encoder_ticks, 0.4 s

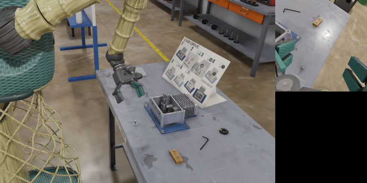R joints 120 7 27 131 -99 -74 -4, 529 -215 1036, 22 -69 -69, -92 -39 10, 112. Torso joints 845. Base. Camera 260 -1306 1757, 22 83 -52, 97 -25 3
3416,2124,2358,3539,927,1210,1997,112,845,0,0,2048

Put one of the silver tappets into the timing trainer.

3406,2127,2394,3544,862,1193,2029,112,844,0,0,2048
